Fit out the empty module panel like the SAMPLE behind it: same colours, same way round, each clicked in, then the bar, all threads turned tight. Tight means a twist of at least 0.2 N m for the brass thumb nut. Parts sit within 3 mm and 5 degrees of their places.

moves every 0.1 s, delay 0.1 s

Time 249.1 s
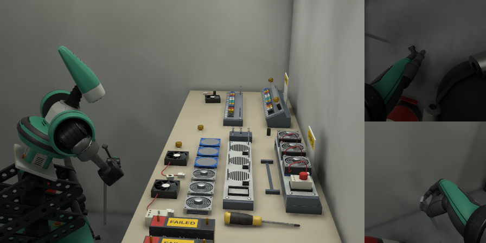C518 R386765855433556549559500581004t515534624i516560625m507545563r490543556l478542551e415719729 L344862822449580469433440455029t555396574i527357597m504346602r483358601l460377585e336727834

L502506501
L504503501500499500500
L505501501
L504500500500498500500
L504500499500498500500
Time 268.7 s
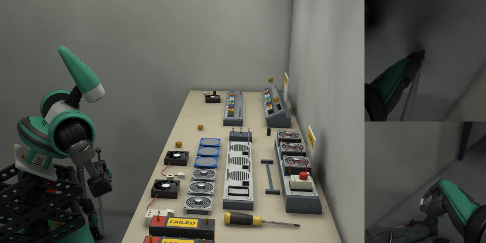C518 R378776839439561550577532555005t514532624i516559624m507545563r490543556l478542551e404729717 L378855850563546563531411533030t555396574i527357597m504346601r483358601l460377585e351727833

R500498500 L500499500m500503503
L500498500
R500496500 L500496501m500501501
R499495500 L500495501
R500494500t513529488 L501494500
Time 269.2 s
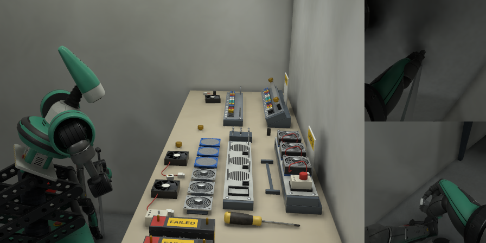C518 R378775839439561550577532555005t514532624i517559624m507545563r490543556l478542551e404729717 L378854850563546563531411533029t555396574i527357597m504347602r483358601l460377585e351726835

R500493500 L501493499m500501500
R500493500 L500492501
R500492500 L500492500
R500492500 L501493500m500502502
R500493499 L501494500e504496506
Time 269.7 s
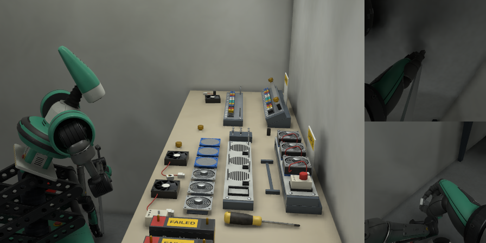C518 R378771839439561550577532555005t514532624i517559624m507545563r490543556l478542551e405729717 L378850850563546563531411534029t555396574i527357597m504347601r483358601l460377585e351724840

R500495499t514529487i503479491 L500495501m500501502
L500496500m500501502
R499498500
R499498500 L501499500m499501501
L501499500
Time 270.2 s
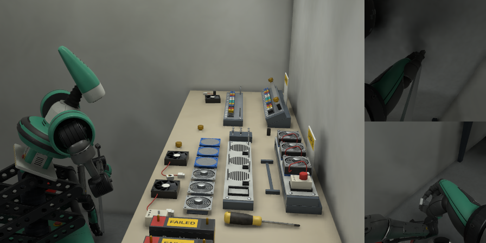C518 R378770839439561550577532555006t516531624i517559624m507545563r490543556l478542551e405729717 L378849850563546563531411533029t555396574i527357597m504347602r483358601l460377585e352722842

Lm499500501
hold
Lm500501502
Lm500501501
Lm500501501
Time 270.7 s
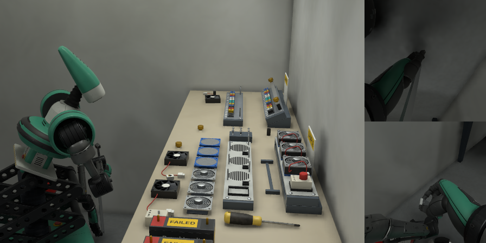C518 R378770839439561550577532555006t516531624i517559624m507545563r490543556l478542551e405729717 L378849850563546563531411533030t555396574i527357597m504346602r483358601l460377585e352722842

Lm500501501
hold
Lm501499499
hold
Lm500499498
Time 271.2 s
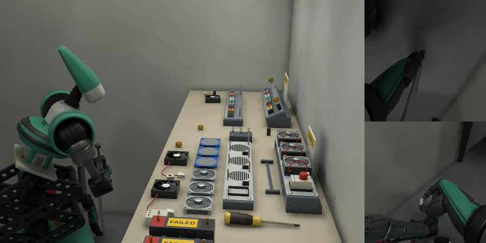C518 R378770839439561550577532555006t516531624i517559624m507545563r490543556l478542551e405729717 L378849850563546563531411533029t555396574i527357597m505347603r483358601l460377585e352722842

Lm500500499 B502499500
Lm500500499 B503498500
Lm500499497 B505498500
Lm500499497 B506497500
Lm499499496 B507496500
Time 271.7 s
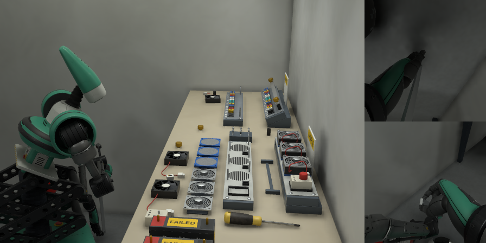C518 R380770839439561550577532555006t516531624i517559624m507545563r490543556l478542551e407729717 L380849850563546563531411533029t555396574i527357597m505348604r483358601l460377585e354722841

Lm499498495 B508496500
Lm499497494 B508496500
Lm500498495 B509496500
Lm500497494 B509495500
Lm500500499 B510495500
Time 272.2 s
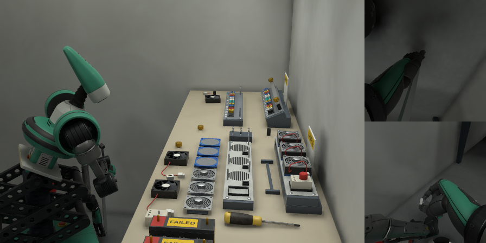C518 R384770838439561550577532555006t516531624i517559624m507545563r490543556l478542551e411729716 L384849850563546563531411533031t555396574i527357597m504343595r483358601l460377585e357722841

Lm500503504 B509495500
Lm500504507 B509496500
Lm500504507 B508496500
Lm500503506 B507496500
Lm499503505 B506497500
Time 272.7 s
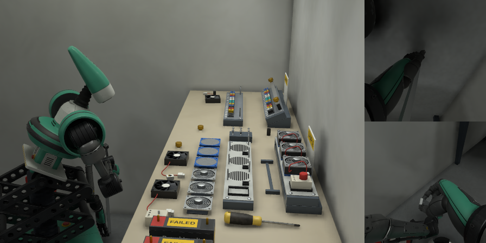C518 R390770838439561550577532555006t516531624i517559624m507545563r490543556l478542551e417729716 L390849849563546563531411533030t555396574i527357597m505345598r483358601l460377585e364722840

Lm499503504 B505498500
B503498500
Lm500503503
Lm500503504 B501499499
Lm500503504 B503499499
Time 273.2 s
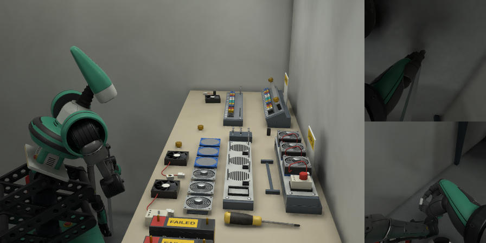C518 R391769837439561550577532555006t516531624i517559624m507545563r490543556l478542551e418729715 L392849849563546563531411533029t555396574i527357597m504347602r483357601l460377585e365722840

B505498500
Lm500502502 B508496500
Lm500501501 B510495500
B512494500
Lm500500501 B513494500
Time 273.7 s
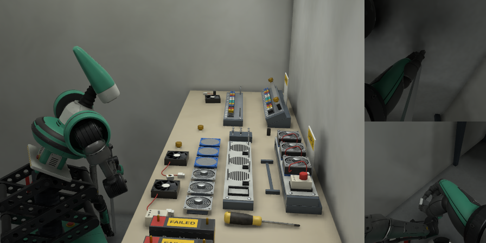C518 R395770837439561550577532555006t516531624i517559624m507545563r490543556l478542551e422729715 L396849848563546563531411533029t555396574i527357597m504348603r483357601l460377585e369722840

B513493500
Lm500501501 B513493500
Ri502480492 B512493500
Lm500505505 B511495500
Lm500499498 B509496500
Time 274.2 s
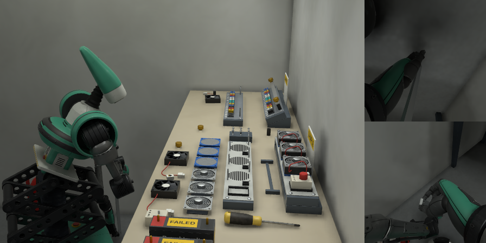C518 R404770836439561550577532555006t517531624i516559624m507545563r490543556l478542551e430729714 L404849847563546563531411533027t555396574i527357597m504350606r483357601l460377585e377722839

Lm500497496 B506497500
Lm500495493 B504498500
Lm500496494
Lm500497494
hold
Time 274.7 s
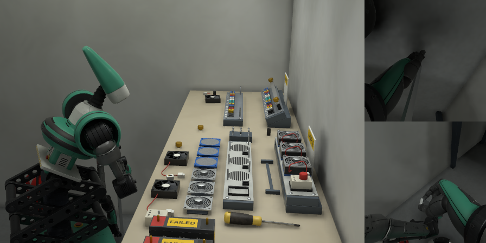C518 R406770836439561550577532555006t518531625i516560625m507545563r490543556l478542551e433729714 L406849847563546563531411533029t555396574i527357597m505347603r483357601l460377585e380722839

Lm500502500
Lm500501498
Rt509530487
Lm499500499
hold
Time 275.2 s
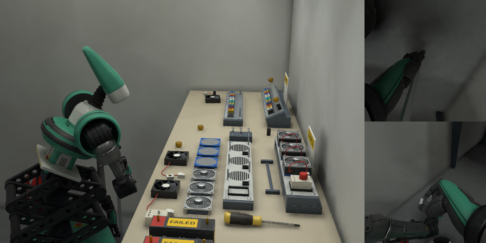C518 R406770836439561550577532555006t518531625i516560625m507545563r490543556l478542551e433729714 L406849847563546563531411533030t555396574i527357597m505346598r483357601l460377585e380722839

Lm499501502
Rt508530487 Lm500501503
Lm500502503
Lm500502504
hold
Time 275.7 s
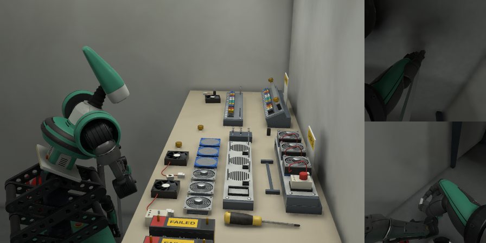C518 R406770836439561550577532555006t518531625i516560625m507545563r490543556l478542551e433729714 L406849847563546563531411533030t555396574i527357597m504346599r483357600l460377585e380722839

Lm500502504
hold
R500499500t507530487 L500499500m500503504
R500497500 L500498500
R501496500500499500500 L501496501
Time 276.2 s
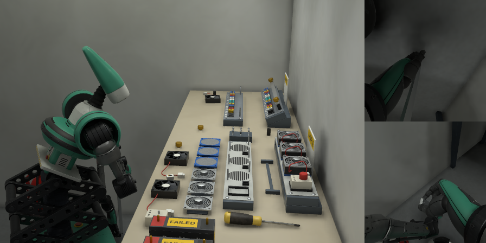C518 R406769836439561550577532555006t517531624i516560625m507545563r490543556l478542551e433729714 L406848847563546563531411533029t555396574i527357597m505347603r483357600l460377585e380722839

R501494501500498500500 L502494502
R502493501500498500500 L502492502m499501501
R503490502501498500500 L504491501m499500501
R505488501501498499500 L506489501
R507486501501498499500 L507487502
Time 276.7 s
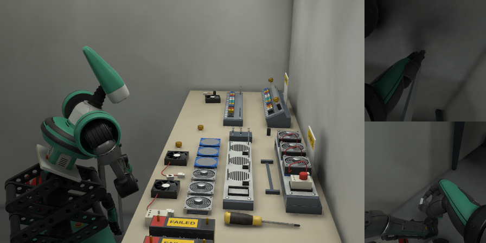C518 R407765837438562549576530558006t518531624i516560625m507545563r490543556l478542551e435728715 L408844848563546563531411533029t555396574i527357597m504346602r483357600l460377585e380719843

R508485501501498499500t506530486 L509485502m500501501
R509484502501497500500 L509484501
R509482502501498500500 L510483501m500505505
R510482501500499500500t506528488i504477491e512494502 L510483501m500499498
R510482501500499500500e513493502 L511482502
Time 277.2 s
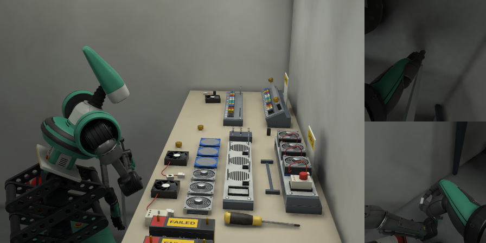C518 R412757837438562548574527561005t516533624i515562625m507545563r490543556l478542551e440725715 L412836848563546563532411534027t555396574i527357597m504352608r483357600l460377585e381713850

R510482502e511494503 L511482502m501495493
R510481502e509495502 L511482502500499500500m501496494
R510481501i504476490e509494502 L511482501m500496494
R511482501e509494502 L511482502m500497494
R510483501e509494502 L510483502m500497494
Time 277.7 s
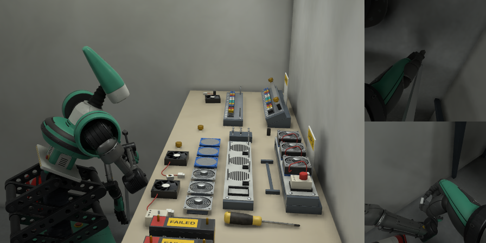C518 R418748838438562548574527561005t516533624i515562625m507545563r490543556l478542551e445722716 L418827849562546563532411534029t555396574i527357597m505347602r483357600l460377585e381706856

R510483501 L511484501m500499496
R510484501 L510484501m500500498
R509485501500500500500 L509486501m500501499
R507487501 L508488501r500497497
R506489501 L506490501m500501501
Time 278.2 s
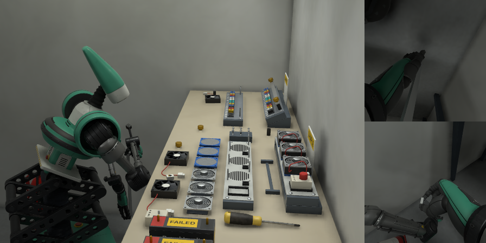C518 R422741839438562548574527562005t516533624i516562625m507545563r490543556l478542551e448720717 L423820850562546563531411534030t555396574i527357597m505346598r483357600l460377585e382702859

R505491501 L505491501
R503493500 L504493501m500501503r500499498
R502495500 L503495501r500500499
R501497500 L502497500m499501503r500501500
R501498500 L501498500m499501503
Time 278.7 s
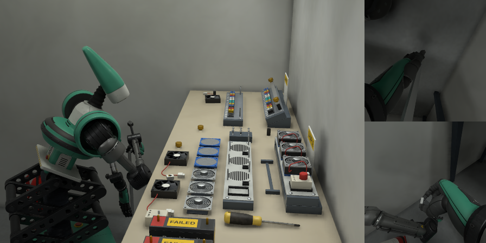C518 R424737839438562548574527562005t516533624i516562625m507545563r490543556l478542551e450719718 L425816850562546563531411534030t555396574i527357597m504346599r483355597l460377585e382700860

Lm499502503
Lm500502503
Lm500502503
Lm500502503
Ri504475489 Lm500501502
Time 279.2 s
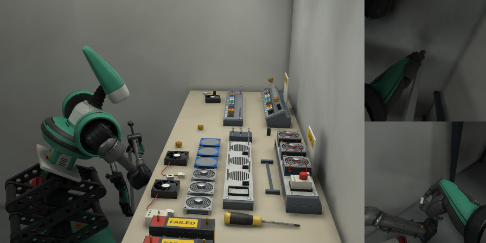C518 R424737839438562548574527562005t516533624i516562625m507545563r490543556l478542551e450719718 L425816850562546564531411534029t555396574i527357597m504347603r483356597l460377585e382700861

hold
Lm501500500
hold
hold
hold
hold
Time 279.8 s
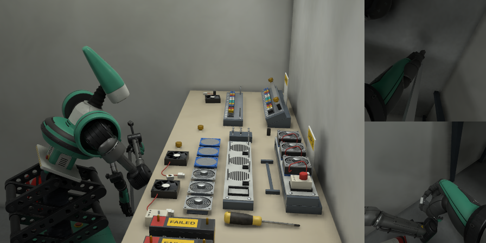C518 R424737839438562548574527562005t517533624i518561625m507545563r490543556l478542551e450719718 L425816850562546564531411534029t555396574i527357597m505347602r483356597l460377585e382700861

R500498500e495503500 L500499500
Re488506499 L501498500e494501499
R500497499500500500500e484507499 L501497501m499500500e489501499
R499496499e483505499 L500496501e488500498
R499496500e484504500 L500496500m500500499e490500498
